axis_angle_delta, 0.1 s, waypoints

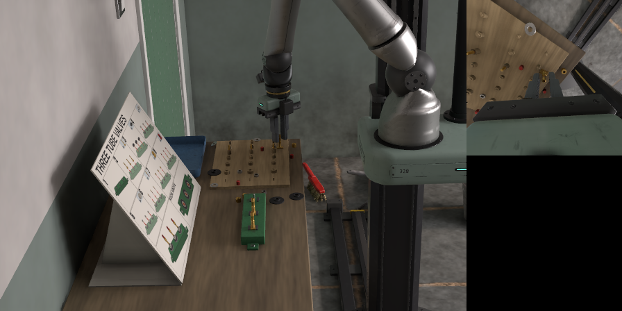R -136 -314 44, 0 0 -100, -59 81 0, 18. Base. Camera 1795 -294 893, -90 -7 -42, -5 100 -6

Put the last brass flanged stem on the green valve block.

position: 0.0 0.0 0.0; rotation: -0.34 0.69 0.64 0.3; gripper: 0.0
base: 0.0 0.0 0.0
